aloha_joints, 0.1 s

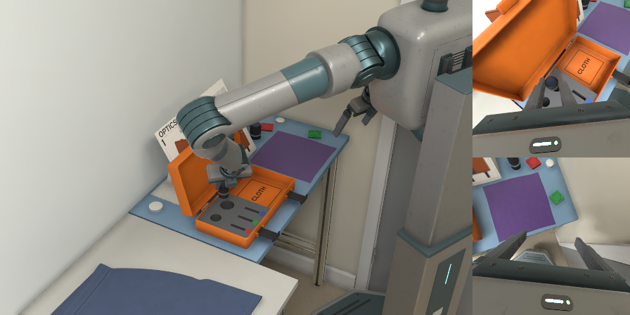R joints -11 -2 -23 135 -15 -101 15, 401 -115 144, 42 0 -91, 0 -100 0, 128. L joints 33 88 -94 125 -12 -25 84, 383 437 134, 56 -21 -80, -35 -94 1, 33. Torso joints 942. Base. Camera -927 1266 1337, 68 -45 -58, -56 -83 0
[0.579, 1.530, -1.633, 2.176, -0.211, -0.443, 1.460, 0.25, -0.200, -0.026, -0.410, 2.360, -0.262, -1.769, 0.267, 1.00, 0.942, 0.000, 0.000, 0.000]

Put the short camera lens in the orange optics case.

[0.534, 1.574, -1.650, 2.055, -0.514, -0.248, 1.669, 0.18, -0.199, -0.026, -0.409, 2.359, -0.262, -1.769, 0.267, 1.00, 0.942, 0.000, 0.000, 0.000]
